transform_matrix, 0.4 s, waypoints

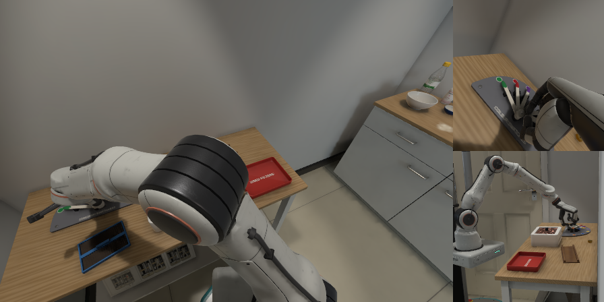R 422 602 36, 7 1 -100, 81 59 6, 0, tips 24 52 155, 26 78 156, 9 64 89, -15 61 79, -31 59 72. Base. Camera 22 154 671, 70 -4 -71, -6 -100 0
matrix: -0.587 0.807 0.065 0.422 0.809 0.588 0.008 0.602 -0.032 0.057 -0.998 0.036; gripper: 0.000; thumb: 0.024 0.052 0.155; index: 0.026 0.078 0.156; middle: 0.009 0.064 0.089; ring: -0.015 0.061 0.079; little: -0.031 0.059 0.072
base: 0.000 0.000 0.000

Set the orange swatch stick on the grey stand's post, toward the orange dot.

matrix: -0.533 0.844 0.060 0.421 0.846 0.533 0.010 0.601 -0.024 0.056 -0.998 0.034; thumb: 0.027 0.061 0.150; index: 0.028 0.071 0.152; ring: -0.015 0.062 0.079; little: -0.030 0.059 0.072
